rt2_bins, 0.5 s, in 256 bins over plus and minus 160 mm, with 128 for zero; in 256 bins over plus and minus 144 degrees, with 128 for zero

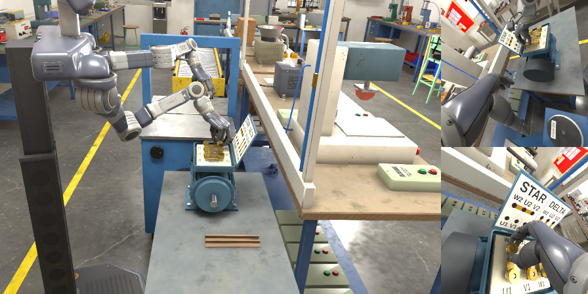R 568 -38 993, 0 1 -100, 75 -67 0, 16, tips 11 32 124, 25 61 125, 6 65 125, -10 42 56, -22 42 51. L 593 300 1092, 0 0 -100, -34 94 0, 96, tips 15 12 123, 21 -106 124, 4 -106 125, -13 -107 122, -28 -104 102. Base. Camera 10 -1350 1631, 36 83 -42, 93 -37 5

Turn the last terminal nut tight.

0 128 128 128 128 128 114 251 129 128 128 128 128 128 128 128 128 128 128 128 128 128 128 128 128 128 128 128 128 0 128 128 128 128 128 128 128 128 128 128 128 128 128 128 128 128 128 128
